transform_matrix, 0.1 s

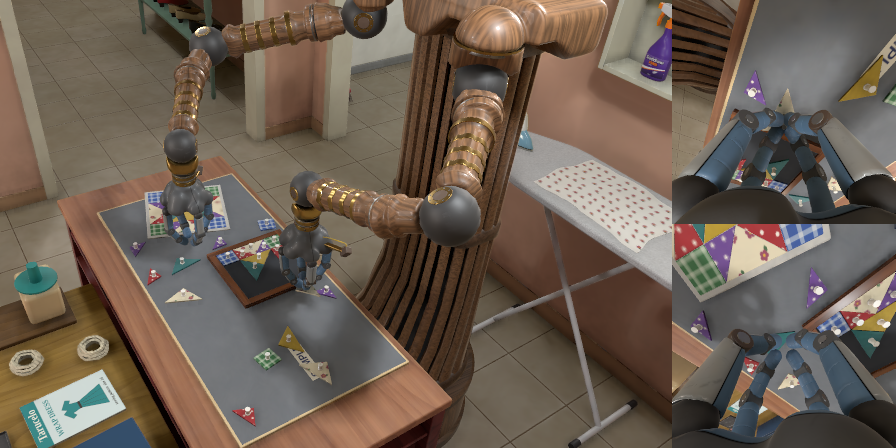R 678 -115 966, -1 0 -100, -12 99 0, 17, tips 0 -18 178, 18 0 179, 0 18 179, -18 0 179. L 485 171 956, 0 0 -100, 25 97 0, 5, tips 0 12 179, 13 0 178, 0 -13 179, -12 1 179. Base. Camera 1103 1229 2078, -44 -66 -61, -86 51 6
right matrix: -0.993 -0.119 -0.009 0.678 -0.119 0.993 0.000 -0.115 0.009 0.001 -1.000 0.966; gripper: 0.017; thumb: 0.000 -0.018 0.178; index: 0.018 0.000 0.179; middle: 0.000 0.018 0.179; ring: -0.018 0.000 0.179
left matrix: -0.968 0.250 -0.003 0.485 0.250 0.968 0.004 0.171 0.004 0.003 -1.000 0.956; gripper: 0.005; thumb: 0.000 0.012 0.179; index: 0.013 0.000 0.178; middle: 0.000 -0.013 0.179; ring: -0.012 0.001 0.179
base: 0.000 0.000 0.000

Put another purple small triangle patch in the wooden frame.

right matrix: -1.000 0.004 -0.001 0.731 0.004 1.000 0.002 -0.152 0.001 0.002 -1.000 0.968; thumb: 0.000 -0.018 0.179; ring: -0.018 0.000 0.178
left matrix: -0.971 0.239 -0.004 0.472 0.239 0.971 0.004 0.109 0.004 0.003 -1.000 0.955; gripper: 0.000; thumb: 0.000 0.001 0.172; index: -0.002 0.000 0.169; middle: 0.000 0.004 0.169; ring: 0.004 0.000 0.169
